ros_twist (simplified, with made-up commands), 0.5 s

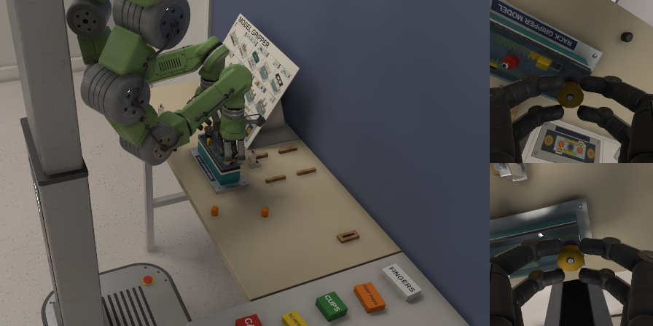R 335 -70 91, 0 0 -100, -20 -98 0, 14, tips 19 -15 131, 18 15 131, -18 15 130, -18 -15 130. L 335 82 93, 0 0 -100, -42 91 0, 15, tips 19 15 131, 18 -15 130, -18 -15 131, -18 15 130. Base. Camera -235 -1213 1050, 38 70 -60, 90 -42 8

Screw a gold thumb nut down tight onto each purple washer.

right_twist: {linear: {x: 0.001, y: 0.001, z: -0.005}, angular: {x: 0.02, y: 0.00, z: 1.80}}
right_gripper: {position: 0.001}
right_thumb: {thumb_x: 0.000, thumb_y: 0.012, thumb_z: 0.000}
right_index: {index_x: 0.000, index_y: -0.014, index_z: 0.000}
right_middle: {middle_x: 0.000, middle_y: -0.014, middle_z: 0.000}
right_ring: {ring_x: 0.000, ring_y: 0.013, ring_z: 0.000}
left_twist: {linear: {x: 0.000, y: 0.000, z: -0.005}, angular: {x: 0.00, y: 0.00, z: 1.82}}
left_gripper: {position: 0.002}
left_thumb: {thumb_x: 0.000, thumb_y: -0.013, thumb_z: -0.001}
left_index: {index_x: 0.000, index_y: 0.014, index_z: 0.000}
left_middle: {middle_x: 0.000, middle_y: 0.014, middle_z: 0.000}
left_ring: {ring_x: 0.000, ring_y: -0.014, ring_z: 0.000}
cmd_vel: {linear: {x: 0.000, y: 0.000}, angular: {z: 0.000}}
